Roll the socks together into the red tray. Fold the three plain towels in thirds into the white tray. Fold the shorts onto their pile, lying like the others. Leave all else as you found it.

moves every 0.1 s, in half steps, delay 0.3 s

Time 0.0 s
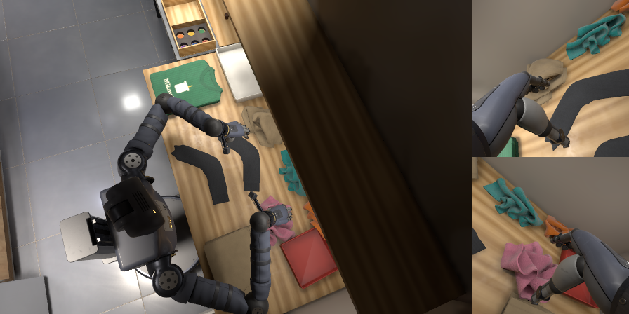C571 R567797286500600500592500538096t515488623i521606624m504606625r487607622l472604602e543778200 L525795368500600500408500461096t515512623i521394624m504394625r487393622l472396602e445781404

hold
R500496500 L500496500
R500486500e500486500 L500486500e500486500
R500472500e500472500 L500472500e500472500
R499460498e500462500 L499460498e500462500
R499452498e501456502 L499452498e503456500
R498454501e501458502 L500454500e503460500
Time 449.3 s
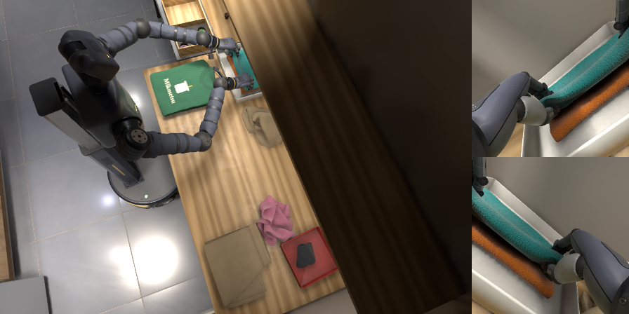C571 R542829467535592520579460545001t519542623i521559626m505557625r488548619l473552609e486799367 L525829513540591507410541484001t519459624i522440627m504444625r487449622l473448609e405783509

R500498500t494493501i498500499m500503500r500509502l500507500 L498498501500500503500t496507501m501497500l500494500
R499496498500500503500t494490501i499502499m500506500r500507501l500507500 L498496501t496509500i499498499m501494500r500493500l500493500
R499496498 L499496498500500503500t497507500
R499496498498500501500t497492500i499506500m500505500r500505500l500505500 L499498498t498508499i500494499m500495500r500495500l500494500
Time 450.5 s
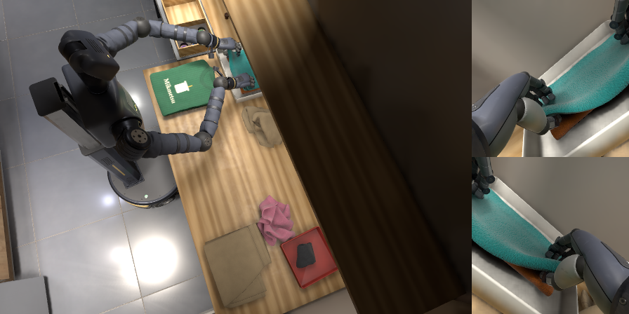C571 R541829466532593519580463547027t515526625i521568625m504568625r487568622l472571609e486799367 L524829512537593506409537483029t515476624i521431625m504431625r487431622l473429609e405782510

R495498497500500503500l500503500 L495498497500500503500t500504500i500496500m500496500r500496500l500496500
R495500497t500496500i500504500m500504500r500504500l500504500 L495498497500502503500m500497500r500497500l500497500
R495500497498500501500l500503500 L495498497500500503500t500504500i500497500m500496500r500497500l500496500
R492498497497500503500t500496500i500504500m500504500r500504500l500504500 L493498498500500503500t500503500i500497500r500497500l500497500
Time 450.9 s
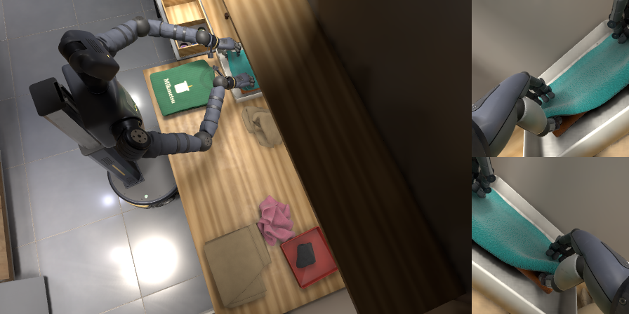C571 R540829466531594518581465547036t515522624i521572625m504573625r487573622l472575609e486799367 L523829512535593506408536483037t515479624i521427625m504427625r487426622l472425609e404781511

R490496498498500504500t501496500 L490496498498500504500t500504500i500496500m500496500r500496500l500496500
R490494495498500504500t501496500i500504500m500503500r500504500l500504500 L489494496498500504500
R490496495498500504500m500502500 L490494495500500506500e498486507
R495498497t500498500
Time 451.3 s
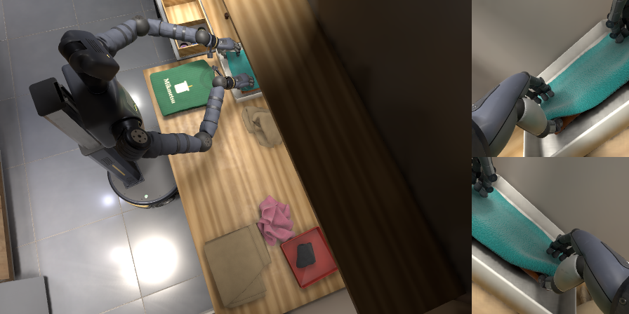C571 R538829465529594517582467547044t514518624i521577625m504577626r487577622l473579609e486799366 L522829511533594506407534483045t515483624i521423625m504423625r487422622l472420609e404781511

hold
hold
hold
R493490498498500501500t500499500i500501500m500501500r500501500 L493492495t501502500i500499500m500499500r500499500l500499500
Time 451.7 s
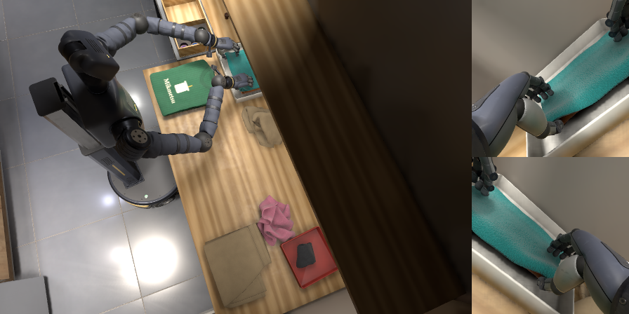C571 R536828464527595516582469547051t515514624i521580625m504580626r487581622l473583609e487799366 L520828511530595505406531483051t514486624i521420625m504420625r487420622l472418609e403779512

R488480495 L486482493498500501500
R483466493 L482466495l500499500
R482454492502500499500 L483452493500500497500
R482446492502504496500e510488494 L479446492502500493500
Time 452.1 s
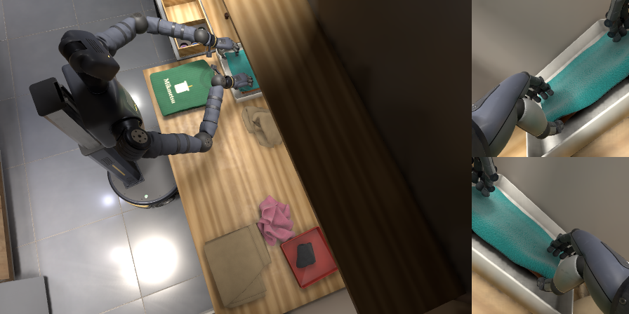C571 R535827464526595515583470548052t515513625i521581625m504580626r487581622l473583609e487799366 L519827510530595505406530483052t515487624i521420625m504419625r487419622l472417609e402778513

R482446489502506496500 L478446490502502490500t500499500
R484448479502510496500 L474448488502502487500
R488450468502514496500t500502500i500499500m500499500r500499500 L471454485501502483500t500498500r500501500l500502500
R492456457502516496500t500501500 L470458481503502482500t500494500i500503500m500502500
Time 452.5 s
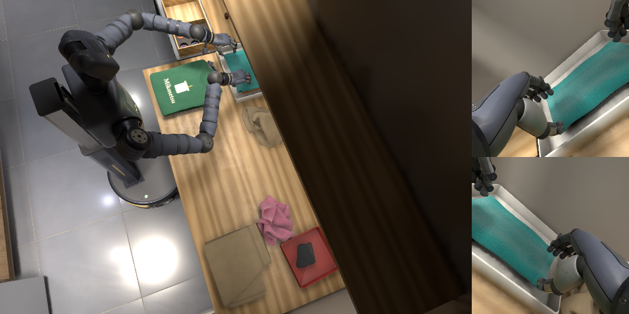C571 R532818462527595516583469547053t515513625i521581625m504581626r487582622l473583609e488798365 L515818509532595505407532483053t515488624i521419625m504419625r487419622l472416609e398776515

R495460446500516497500r500498500l500499500 L470462478503502482500t500498500m500503500r500503500l500502500
R500468439500516497500i500499500r500499500 L470468478502502485500t500490499i500506500l500501500
R503474439500514497500t500501500r500499500 L472474480501502486500t499500500i500501500m500502500l500502500
R503482452500512497500 L477482483501502489500t500495500i500502500m500502500
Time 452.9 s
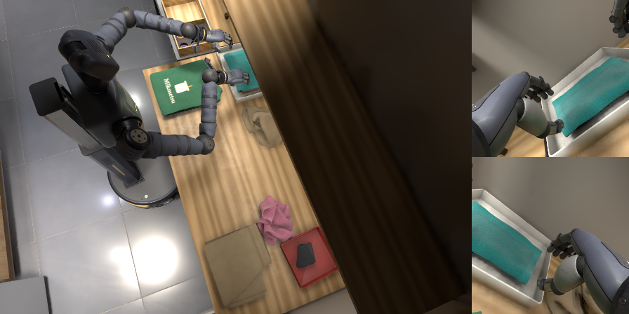C571 R530806455532594514586465537051t515514625i521581625m504580626r487581622l473583609e489797362 L509806505544589507412545485049t515484624i521421625m504420625r487420622l472418609e389776518

R502490466e507496478 L484490488502502493500t500504501i500499500m500501500
R501496483500504500500 L492496494
R500498494
hold
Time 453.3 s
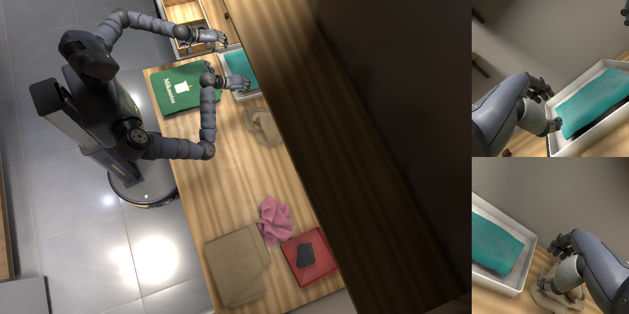C571 R530801443535593512588463528051t515514625i521580625m504580626r487580622l473582609e491798356 L504801501553584508417554487041t515480624i521424625m504423625r487422622l472420609e382778518

hold
R501498486500502500500 L497498497499500498500
R503496470500506500500l500499500 L493496492500502497500
R505496451498512501500i500499500m500499500 L488492489502502496500
R504494435498514501500r500499500l500499500 L484488485500502494500
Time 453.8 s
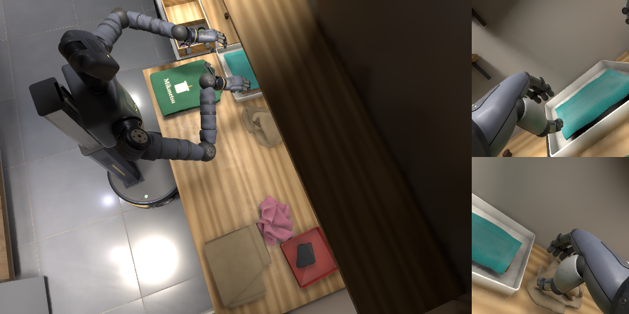C571 R530801441536593511589463527050t515514625i521580625m504580626r487580622l473582609e491797354 L503801501553584508417554488045t515483625i521423625m504423625r487422622l472420609e380778518

R507494422500516500500t500506500i500497500m500498500 L483488483500502494500e484496503
R507494417501518502500t500501500i501500500m500499500r500499500l500499500 L481488482500502494500
R509494416500520503500i500499500e501498446 L483486483500502494500
R510496414498520501500r500499500 L481488485500504494500
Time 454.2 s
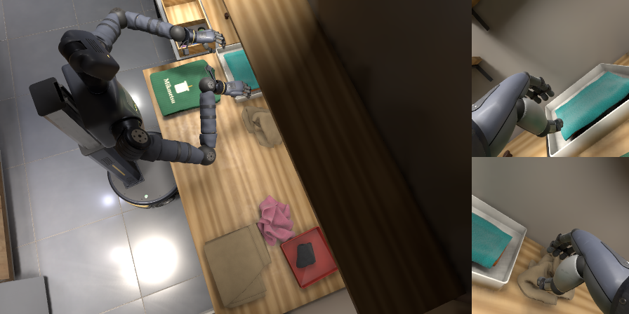C571 R531800434536593509590463522050t515514625i521579625m504579626r487580622l473582609e491798349 L502800499556583507418556489045t515483625i521423625m504423625r487422622l472420609e378778518

R511496416498520501500 L483488486499504493500
R511498416498520501500t500501500m500499500 L483490486499502493500
R514498416498520501500t500501500 L485492486500502494500
R516500415500520503500e493492443 L485492489502502493500
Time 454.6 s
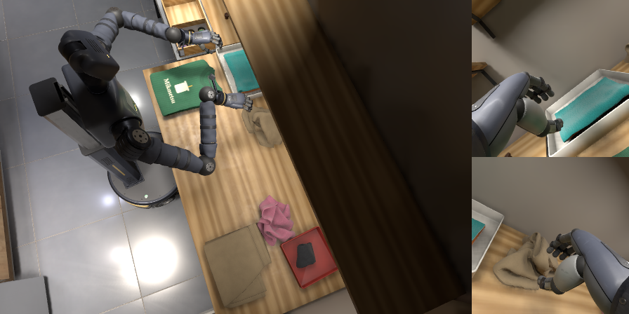C571 R534799413536593504593464508047t515516625i521578625m504578626r487579622l473581609e491798337 L498796495560580507421560491045t515483625i521423625m504423625r487422622l472420609e374778519

R517498416500520503500e494488444 L485494489502502493500
R517498419498520501500e491488447 L485496489500504494500
R520498419498520501500e488488447 L486496493500504494500
R520500419500520500500 L488500495500502494500
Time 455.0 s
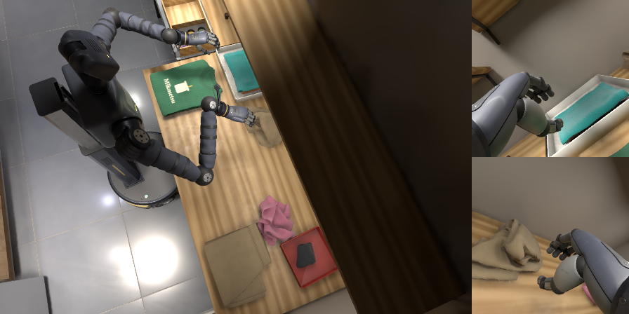C571 R537799395535594498594465494046t515516625i521578625m504577626r487578622l473581609e489798325 L494794492564577506424564492045t515483625i521423625m504423625r487422622l472420609e370779518

R520502419500520500500 L488500495499502496500
R522506419500518500500 L489500496500502497500
R522510419500518500500 L489500496
R522514419498518501500 L490500495500502497500
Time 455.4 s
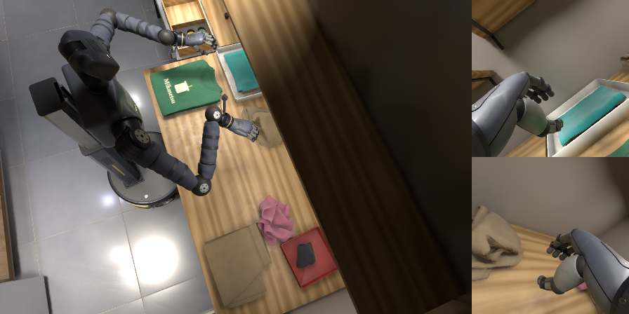C571 R541798377533594493592466480046t515516625i521578625m504577626r487578622l473581609e487795313 L492794490567574505427568494045t515483625i521423625m504423625r487422622l472420609e367780518

R524518421498518501500e479478449 L492500497
R524520421499518498500 L492500497
R524524421499518498500 L492500497502502499500
R525526422500518500500 L492500497500502497500
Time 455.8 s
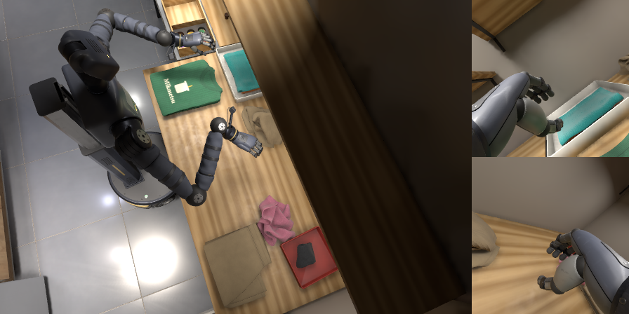C571 R546800359531594489589467468046t515516625i521578625m504577626r487578622l473581609e482793302 L489793489569572504428569495045t515483625i521423625m504423625r487422622l472420609e364780518

R525524428500516500500 L493500498499502498500
R523522435500514500500 L494500500
R518518450500512500500
R511514467500508500500 L499500498502502499500
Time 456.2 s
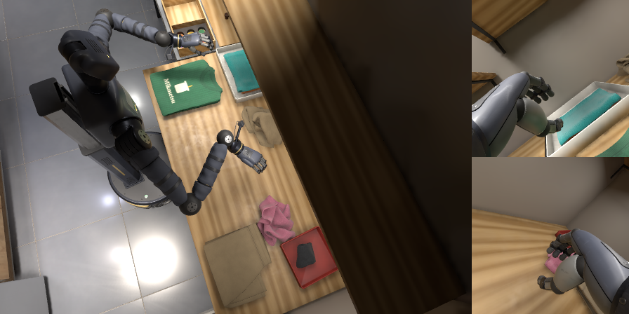C571 R551805342530594484584466457046t515516625i521578625m504577626r487578622l473581609e477788292 L488793489570571503429570496045t515483625i521423625m504423625r487422622l472420609e362780517

R507506483499504498500
hold
hold
hold
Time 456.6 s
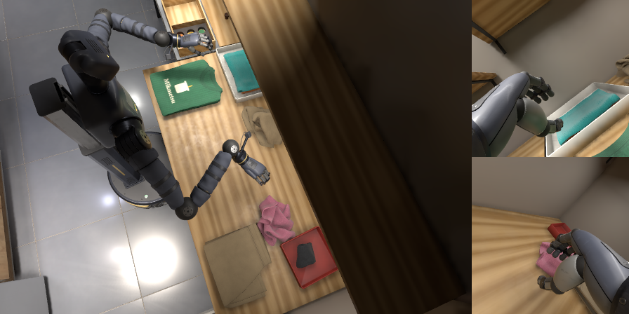C571 R555809331528594482580467449046t515516625i521578625m504577626r487578622l473581609e474786288 L487793488570571503429570497045t515483625i521423625m504423625r487422622l472420609e361780517

R504502489503504503500
R509504474505508506500e502488493
R517508456509512511500
R524510442512516514500
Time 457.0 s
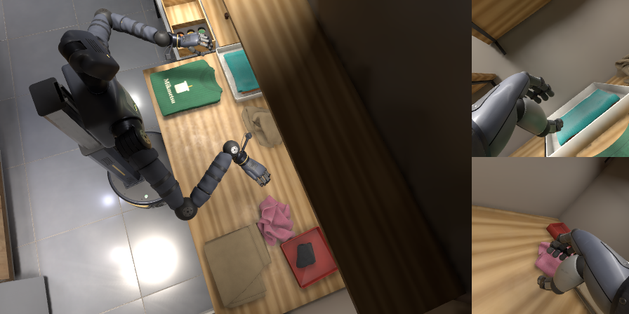C571 R556810330529594481579466449046t515516625i521578625m504577626r487578622l473581609e474786288 L487793489570571503429571497045t515483625i521423625m504423625r487422622l472420609e361780517

R527512431513520515500
R528514425514522517500
R528514428514522517500
R526512435512520514500
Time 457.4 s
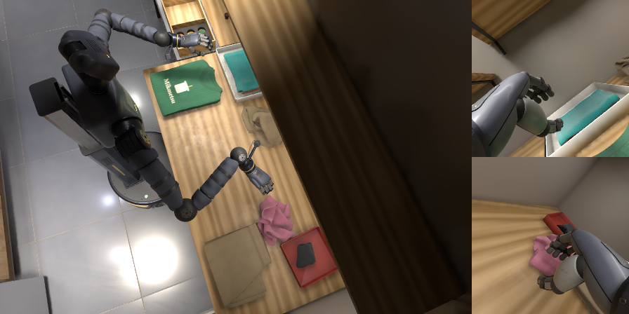C571 R560812320518597486576477439046t515516625i521578625m504577626r487578622l473581609e474784286 L487793488570571503429571497045t515483625i521423625m504423625r487422622l472420609e361780517

R519508452509516511500
R514506467505510506500
R507502483503504503500
hold
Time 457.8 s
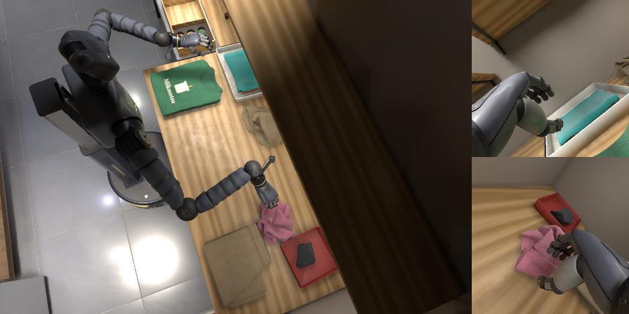C571 R565815307506600493568491427046t515516625i521578625m504577626r487578622l473581609e476783287 L487793488570571503429571497045t515483625i521423625m504423625r487422622l472420609e361780517

hold
hold
R502504496501504502500t500501500r500498500l500498500
R506508492505508503500t500507499i500496500m500498499r500496500l500496500
R511512488510512505500t500503500i500497500m500497500
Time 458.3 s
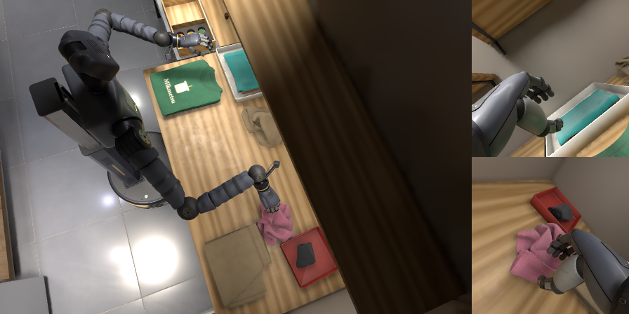C571 R566815303503600496565495424046t515516625i521578625m504577626r487578622l473581609e477783288 L487793488570571503429571497045t515483625i521423625m504423625r487422622l472420609e361780517

R514518485512516508500t500509499i500495500m500497500r500496500l500496500
R512524484515520511500t501521495i500489498m500493499
R511530485516522510500t500501500i500499500m500499500r500497500l500497500
R508534491516520510500t500506499i500495499m500496499
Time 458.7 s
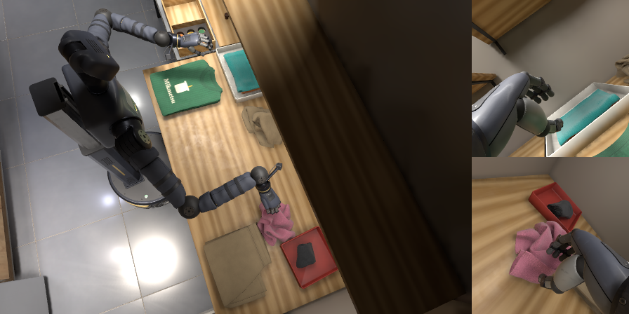C571 R567817301500600500561500421040t515520624i521575625m504576625r487575622l473577609e478784290 L487793488570571503429571497045t515483625i521423625m504423625r487422622l472420609e361780517

R503534495515518508500t499491503i500503501m500501501
R500534497511514506500t500494501m500499500
R500532500505508503500i500502501
R500526500501504502500t500497500m500499500
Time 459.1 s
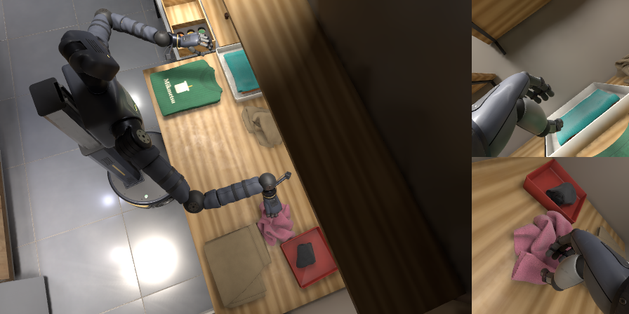C571 R570823299493599512548514413026t515529623i521570625m504572625r488572622l473574609e483785296 L487793488570571503429571497045t515483625i521423625m504423625r487422622l472420609e361780517

R498518501501502502500
R498510501
hold
R500502500
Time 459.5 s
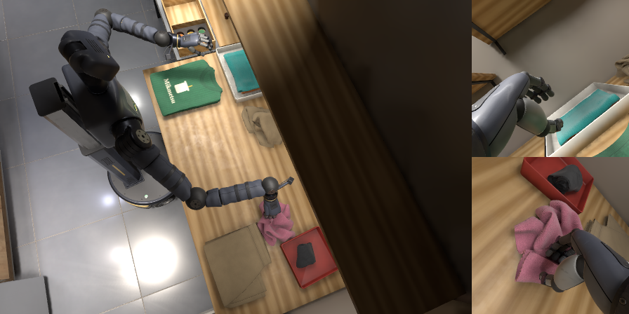C571 R570830299491598518541520411032t515524624i521571626m504571625r488571622l473574609e484787299 L487793488570571503429570497045t515483625i521423625m504423625r487422622l472420609e361780517

Ri501500500
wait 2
R500500503t500502500i500498500m500498500r500497500l500497500
R500502503t500508499i499495499r500493500l500493500
R498504504t500502500i500496500m500497500r500496500l500497500
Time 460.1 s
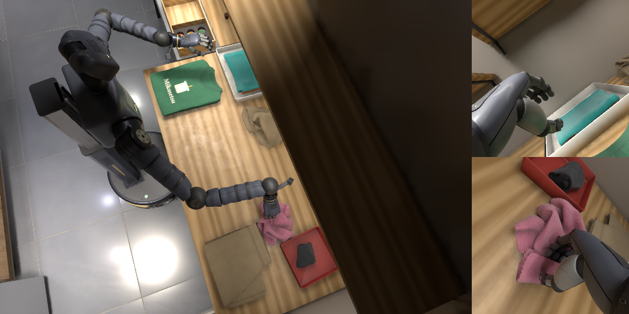C571 R570831299491598519540521411032t515523624i521570626m504570625r488571622l473574609e484787299 L487793488570571503429571497045t515483625i521423625m504423625r487422622l472420609e361780517

Rt500506499i500496499r500495500l500495500
R498502504t502518495i500490498m500495499r500496500l500496500
R498504504t500502500i500496500m500496500l500495500
Rt499499502m500496501
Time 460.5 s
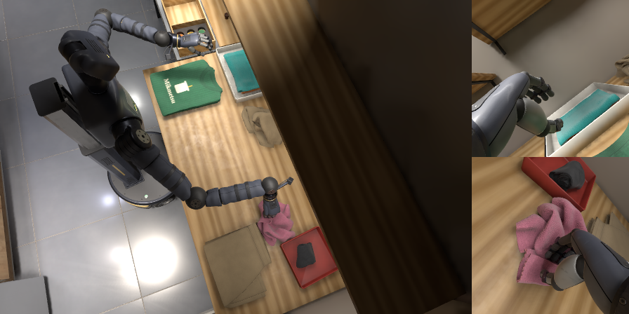C571 R569832300491598519540521411024t515528624i521566625m504568625r488566622l473569609e484788299 L487793488570571503429571497045t515483625i521423625m504423625r487422622l472420609e361780517

R498502501t499495503i500499501m500497501r500497500l500497500
R500502503t500500501m500495500
R498504504t501507498i500496499m500497499r500494500l500495500
Rt502521492i499490496m500494497r500495500l500495500
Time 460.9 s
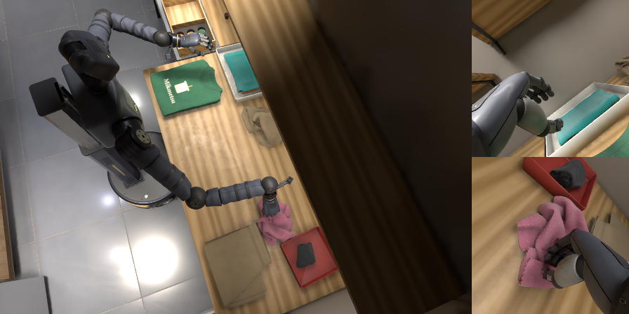C571 R569832300491598519540521411014t515533624i521561625m504563625r488562622l473564609e484788299 L487793488570571503429571497045t515483625i521423625m504423625r487422622l472420609e361780517

R498502501t500503500i500497500m500495500r500494500l500495500
R500502503i500500502m500497501r500494500l500495500
R498502504t499495503m500498501r500494500l500495500
Rt500500501i500497500m500496500r500494499l500495500
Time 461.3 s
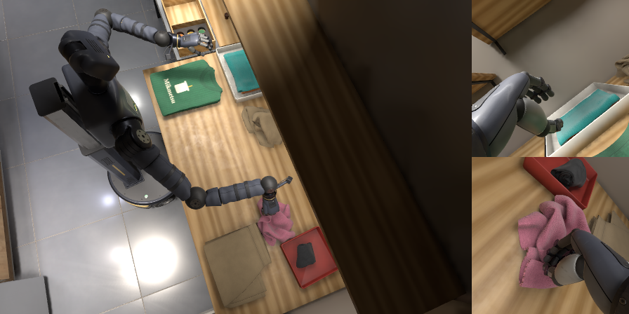C571 R569833301491598519540521411000t516544621i521554623m504557624r487556622l473558609e484789299 L487793488570571503429571497045t515483625i521423625m504423625r487422622l472420609e361780517

Rt500503501i500495500m500496500l500495500
R500500500t500504500i500495500m500496500l500496500
Rt500504500i500495499m500495500r500499500
Rt500506500i500494499m500495500
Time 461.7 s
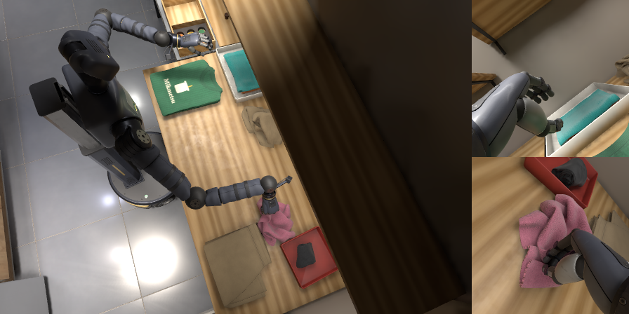C571 R569833301491598519540521411000t515539624i521554625m504553625r487549622l473552609e483789299 L487793488570571503429571497045t515483625i521423625m504423625r487422622l472420609e361780517

R500498500499500498500t500496500i500509501m500507500r500508500l500509500
R500496503496500498500t500495499i500510501m500510499
R498494504493498495500t500497499i500505500m500507500r500508500
R498494507492498497500t500495499i500506499m500506500r500508500l500507500e495496491
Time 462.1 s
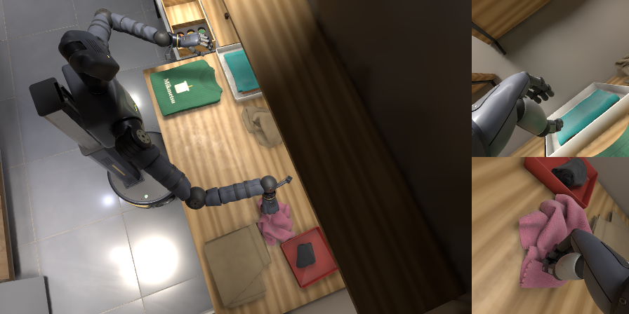C571 R569833301491598519540521411000t515541626i521551626m504549626r487547621l473549609e483789299 L487793488570571503429571497045t515483625i521423625m504423625r487422622l472420609e361780517

R497494505492498497500t500496500
R498492507492498497500t500494500i500510499m500505500r500507500l500507500
R498494507492498497500i500505499r500504500l500504500
R500494506492498497500t500494500i500506500m500505500r500506500l500506500
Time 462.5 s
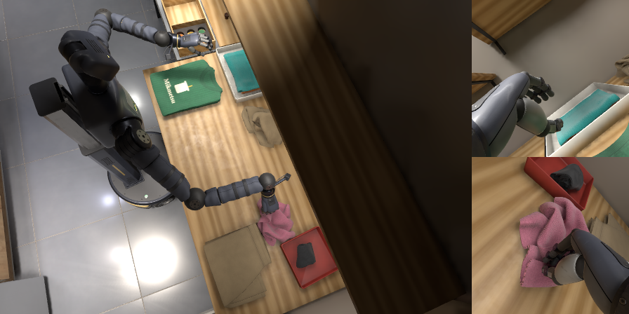C571 R568832302493599513542515410007t515536624i521556627m504559625r487559621l473560609e483789298 L487793488570571503429571497045t515483625i521423625m504423625r487422622l472420609e361780517

R498494504492498497500t500495500i500504500m500505500
R498498504492498497500t500494500i500505500m500506500r500505500l500505500
R500500503493498495500t500495500i500505500m500505500r500504500l499505500
R500502503495498497500t500495500i500505500m500505500r500505500l499505500
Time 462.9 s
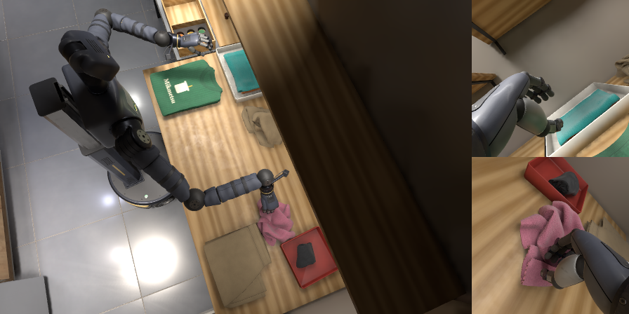C571 R568831303496600507544508410020t515529624i521565626m504564625r487566621l473567609e482789298 L487793488570571503429570497045t515483625i521423625m504423625r487422622l472420609e361780517

R498502501495498497500t500495500i500505500m500504500r500505500l500505500
R500502503495500497500t500495500i500504500m500504500r500505500l500504500
R500502503493500498500t500495500i500505500m500505500r500505500l500505500
R500502503493498498500t500495500i500504500r500504500l500504500
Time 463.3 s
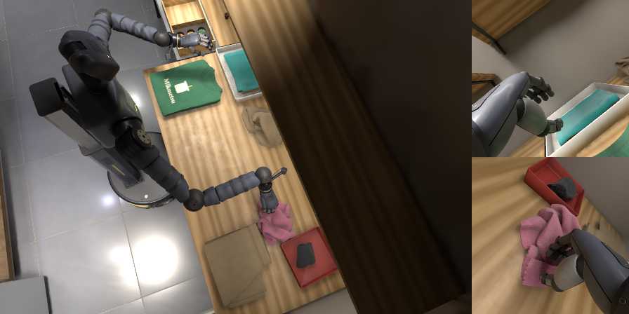C571 R568831304499600502545503411033t515523624i521571626m504571625r487571621l472573609e481789297 L487793488570571503429571497045t515483625i521423625m504423625r487422622l472420609e361780517

R500504503495498497500m500503500
R500512500
R498520501
R500524503
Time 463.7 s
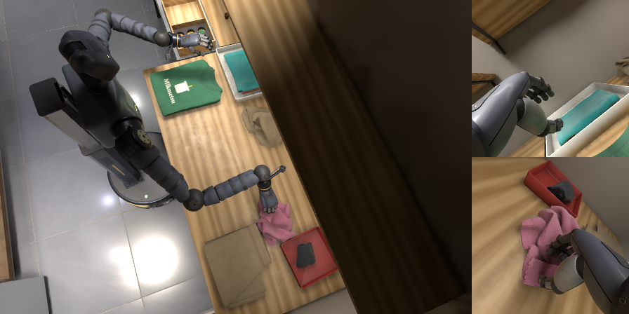C571 R568831304501600497546497411044t515517624i521576626m504576625r487577621l473579609e481790297 L487793489570571503429570497045t515483625i521423625m504423625r487422622l472420609e361780517

R500520503
R500512500
Ri500501500
Rr500500501
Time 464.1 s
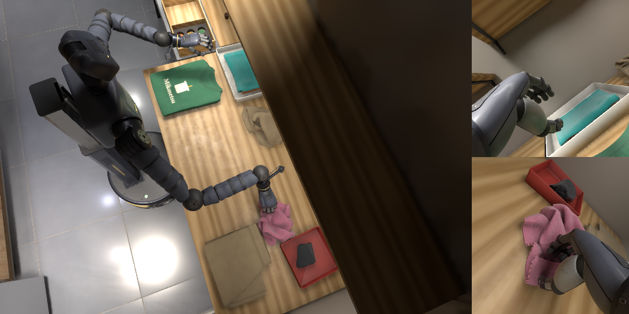C571 R568835304501600497546496411046t515516624i521577625m504577625r487578621l473579609e480791298 L487793488570571503429571497045t515483625i521423625m504423625r487422622l472420609e361780517

hold
Rm500500501
hold
Ri501501500
R500504500
Rt501504500i500499500m500499500r500494500l500495500
Rt501516498i500492499m500495499l500494500
Rt502528494i499486498m500492498
Rt502527492i500485497m500491498r500496499l500496500
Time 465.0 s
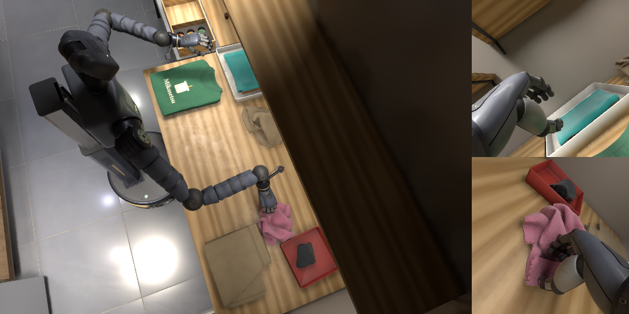C571 R568835304502600496546496411046t515516624i521577625m504577626r487578622l473579609e480792298 L487793489571571503429571497045t515483625i521423625m504423625r487422622l472420609e361780517

Rt501514496i500490498m500492499r500494500l500494500
Rt500499501i500497500r500493500l500493500
R500504500t499491504i500501501r500493500l500494500
Rt499490504i500503502m500498501r500495500l500495500
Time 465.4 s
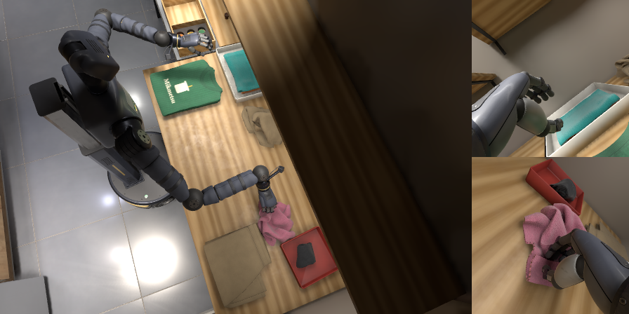C571 R568835304502600496546496411011t516541620i521564623m504571624r487572622l473573609e480792298 L487793488570571503429571497045t515483625i521423625m504423625r487422622l472420609e361780517

Rt499492503r500496500
Rt500495502r500497500l500498500
R498504501t500496501
Rt500495501i500504501m500501501r500502500l500503500
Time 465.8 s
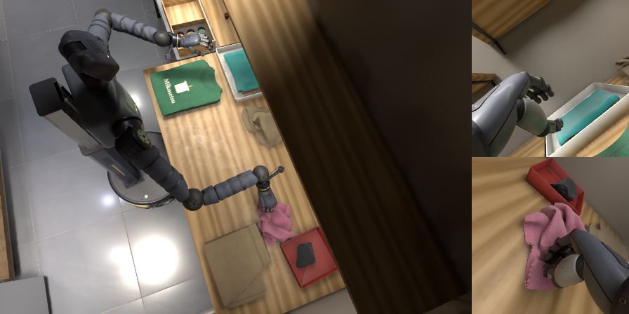C571 R568836304501600497546496411011t516537622i521562624m504566624r487564622l473565609e480792298 L487793488570571503429571497045t515483625i521423625m504423625r487422622l472420609e361780517

R500504500t499492501i500506501m500503501r500506500l500507500
Rt499491501i500507501m500504501r500508499l500509500
Rt500492501i500507501m500504501r500507499
Rt500494500i500506500m500504500r501505500
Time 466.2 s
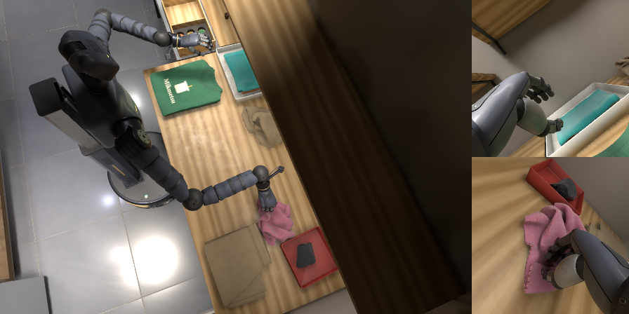C571 R568836304502600496546496411017t516532623i521563625m504566625r487563622l473564609e480792298 L487793489571571503429571497045t515483625i521423625m504423625r487422622l472420609e361780517

Rt500495500
Ri501504500m500503500r500501500
Rt501503500i500501500m500501500r500494500l500495500
Rt502520496i500491499m500496500
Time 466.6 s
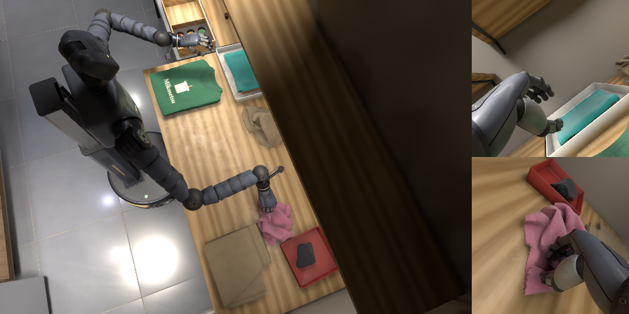C571 R568836305501600497546496411030t515524624i521569625m504569625r487571621l473573609e480792298 L487793489571571503429571497045t515483625i521423625m504423625r487422622l472420609e361780517

Rt504534488i499483496m500492498
Rt504537483i499480493m500489497l500498500
R500504500t503524488i500485494m500489497r500496500l500496500
Rt498477509i501508503m500502503r500501500l499500500
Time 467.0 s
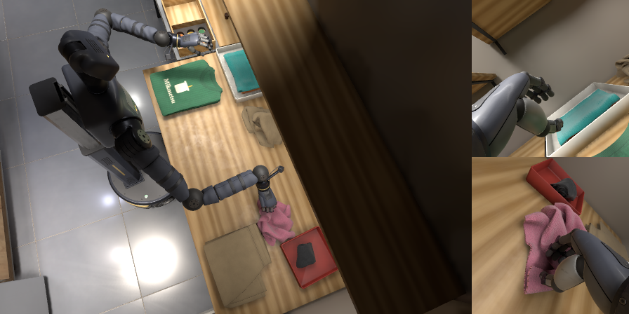C571 R568836304501600497546496411026t515528623i521568625m504570624r488568622l473569609e480792298 L487793489571571503429571497045t515483625i521423625m504423625r487422622l472420609e361780517

R500504500t498478509m500506503r500498500l500497500
Ri500505502m500505503r499500500l500500499
Rt499495502i500501501r500496500l500497500
Rt501510498i500497499m500499500r500496500l500497500
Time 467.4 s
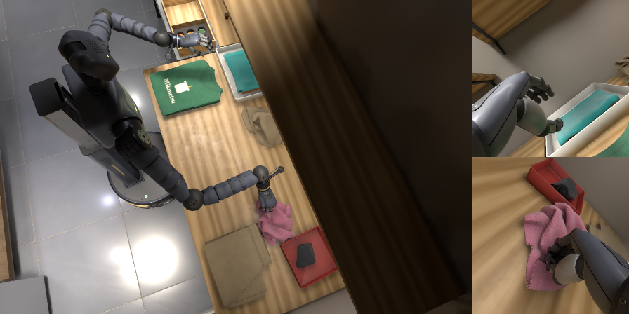C571 R568836304501600497546496411000t517550617i521559623m504560622r488564622l473566609e480792298 L487793488570571503429571497045t515483625i521423625m504423625r487422622l472420609e361780517

Rt503524491i499489496m500496498
Rt504534483i499484493m500492497r500498500l500498500
Rt504528484i499485494m500492497
R500504500i500486494r500499500l500499500
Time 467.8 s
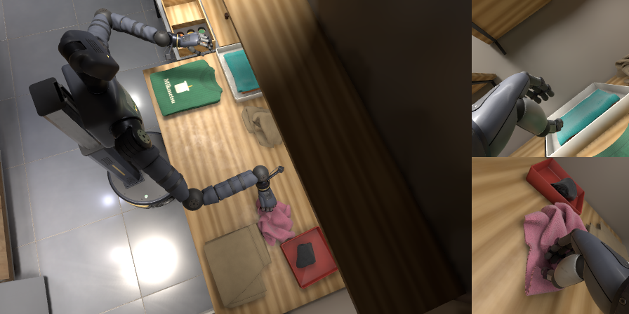C571 R568836304501600497546496411012t515535623i521562625m504562624r488562622l473564609e480792298 L487793489571571503429571497045t515483625i521423625m504423625r487422622l472420609e361780517

Rt504519489i500484494m501496499r500498500l500498500
R500500500t499481508i500501502m500503504r500499500l500499500
hold
Rt499488505i499503501m500504502r500499500l500499500
